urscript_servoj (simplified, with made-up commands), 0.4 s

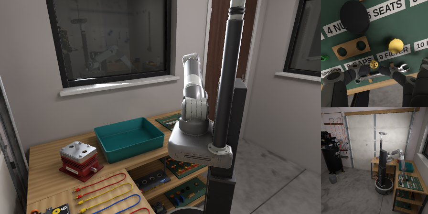R joints 78 56 -18 92 14 43 33, 49 -590 36, 0 0 -100, -89 -45 0, 19, tips 0 -23 158, 30 125 157, 0 20 160, -30 125 157. Torso joints 834. Base. Camera 9 858 753, 24 -90 -35, -97 -25 0
servoj([1.3587, 0.9725, -0.3156, 1.6003, 0.2476, 0.7477, 0.5798])
rq_move(222)
set_thumb([0.000, -0.023, 0.158])
set_index([0.030, 0.125, 0.157])
set_middle([0.000, 0.020, 0.160])
set_ring([-0.030, 0.125, 0.157])
set_torso([0.834])
set_base([0.000, 0.000, 0.0000])

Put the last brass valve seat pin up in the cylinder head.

servoj([1.3576, 0.9807, -0.3174, 1.5999, 0.2619, 0.7375, 0.5743])
rq_move(225)
set_thumb([0.000, -0.020, 0.158])
set_index([0.030, 0.124, 0.157])
set_middle([0.000, 0.018, 0.160])
set_ring([-0.030, 0.124, 0.157])
set_base([0.000, 0.000, 0.0001])
